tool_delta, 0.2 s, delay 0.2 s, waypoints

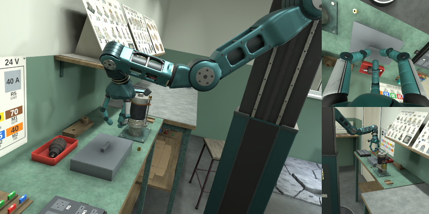R -101 305 698, 0 100 1, -32 1 -95, 26, tips 0 -21 152, 18 10 152, -19 11 153. Base. Camera 462, 6 31 95, 98 -18 0

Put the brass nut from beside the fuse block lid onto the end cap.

R535389575502501554500t500499500i500500500m500500501 B500500500
